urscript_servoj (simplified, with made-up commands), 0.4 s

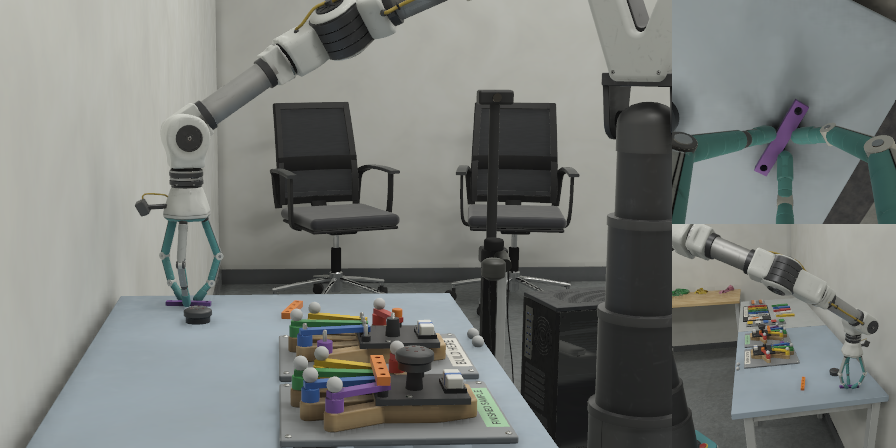R joints 45 62 -79 38 -78 56 -68, 450 -657 13, 0 0 -100, -79 -61 0, 17, tips 0 -15 199, 11 8 199, -13 9 198. Torso joints 531. Base. Camera 1692 800 458, -74 -66 -16, -66 75 0
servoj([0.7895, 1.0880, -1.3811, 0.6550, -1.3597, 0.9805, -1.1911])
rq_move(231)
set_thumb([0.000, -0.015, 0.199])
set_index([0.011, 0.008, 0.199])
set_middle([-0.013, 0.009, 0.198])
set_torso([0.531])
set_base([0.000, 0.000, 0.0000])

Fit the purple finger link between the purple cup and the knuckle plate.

servoj([0.8541, 1.1869, -1.3930, 0.8345, -1.4257, 1.0288, -1.0804])
rq_move(255)
set_thumb([0.000, -0.011, 0.198])
set_index([0.008, 0.005, 0.198])
set_middle([-0.011, 0.006, 0.197])
set_base([0.000, 0.000, 0.0001])
